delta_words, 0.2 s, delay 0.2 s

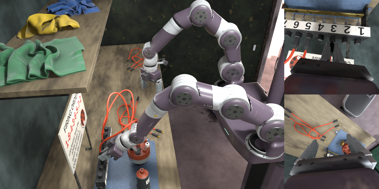R 4 726 1042, 0 100 0, 69 0 -72, 93. L -222 836 717, -73 67 11, -15 0 -99, 14. Base. Camera 1831, -3 58 81, 100 6 0

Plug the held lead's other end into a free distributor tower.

R right 0 tipaway 0 L down 19 tipnear 1 tipright 1 close 13 B500500500
